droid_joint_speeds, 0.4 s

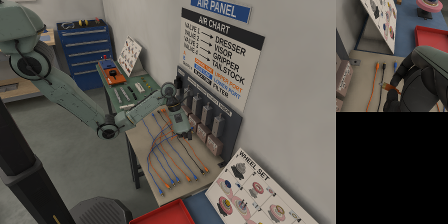R joints 32 22 101 -27 -108 95, 531 -374 170, 41 -3 -91, -62 -74 -26, 0, tips 21 42 128, 25 68 130, 8 53 76, -13 51 68. Torso joints 744. Base. Camera -123 -789 889, 61 52 -60, 65 -76 1

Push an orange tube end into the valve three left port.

[-0.07, -0.09, -0.15, 0.40, 0.37, -0.12, 1.00, 0.000, 0.000, 0.000, 0.000, 0.000, 0.000, 0.000, 0.000, 0.000, 0.000, 0.000, 0.000, 0.000, 0.000, 0.000, 0.000]
